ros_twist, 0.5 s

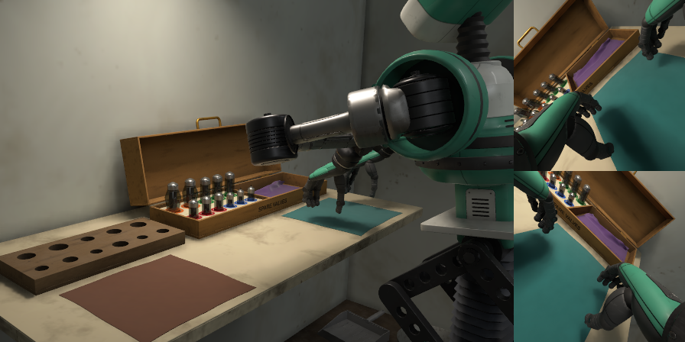R 438 -237 833, 0 1 -100, 97 25 0, 66, tips 15 6 124, 21 87 125, 4 87 125, -13 88 121, -27 89 109. L 419 -42 831, 0 0 -100, -100 10 0, 66, tips 15 -6 124, 21 -87 125, 4 -87 125, -13 -87 122, -28 -90 109. Base. Camera -335 1065 1209, 66 -72 -21, -73 -68 2

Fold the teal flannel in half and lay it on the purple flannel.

right_twist: {linear: {x: 0.002, y: -0.003, z: -0.001}, angular: {x: 0.00, y: 0.00, z: 0.00}}
right_gripper: {position: 0.066}
right_thumb: {thumb_x: 0.000, thumb_y: 0.000, thumb_z: 0.000}
right_index: {index_x: 0.000, index_y: 0.000, index_z: 0.000}
right_middle: {middle_x: 0.000, middle_y: 0.000, middle_z: 0.000}
right_ring: {ring_x: 0.000, ring_y: 0.000, ring_z: 0.000}
right_little: {little_x: 0.000, little_y: 0.000, little_z: 0.000}
left_twist: {linear: {x: 0.002, y: -0.001, z: -0.001}, angular: {x: 0.00, y: 0.00, z: 0.00}}
left_gripper: {position: 0.066}
left_thumb: {thumb_x: 0.000, thumb_y: 0.000, thumb_z: 0.000}
left_index: {index_x: 0.000, index_y: 0.000, index_z: 0.000}
left_middle: {middle_x: 0.000, middle_y: 0.000, middle_z: 0.000}
left_ring: {ring_x: 0.000, ring_y: 0.000, ring_z: 0.000}
left_little: {little_x: 0.000, little_y: 0.000, little_z: 0.000}
cmd_vel: {linear: {x: 0.000, y: 0.000}, angular: {z: 0.000}}
